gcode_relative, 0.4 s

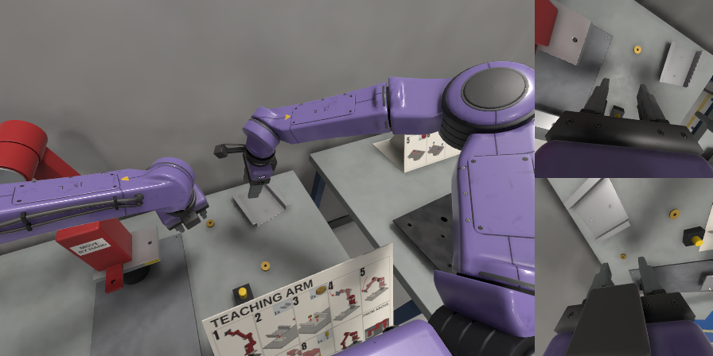R 540 -113 250, 17 15 -97, -98 6 -16, 50. L 485 58 241, 29 2 -96, 32 -94 8, 50. Base. Head -18 48. Camera 125 -24 747, 64 -21 -74, -31 -95 0

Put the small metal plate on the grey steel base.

T1 G91 G1 X61.6 Y-53.3 Z-62.9 A9.0 B4.9 C-31.7 S50.4
T2 G91 G1 X62.3 Y-71.3 Z-58.4 A0.3 B-6.4 C0.0 S50.2
